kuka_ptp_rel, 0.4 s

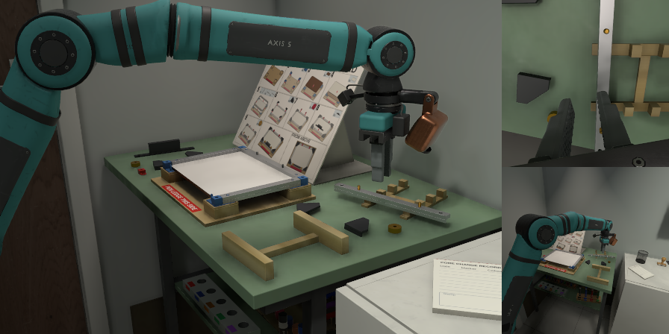R joints 26 26 73 0 81 42, 831 -370 886, 0 0 -100, 92 38 0, 25. Base. Camera 58 -1116 1258, 52 80 -32, 83 -56 -5

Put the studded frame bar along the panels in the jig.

PTP_REL {A1 0.66, A2 2.72, A3 -2.34, A4 0.16, A5 -0.18, A6 7.62}
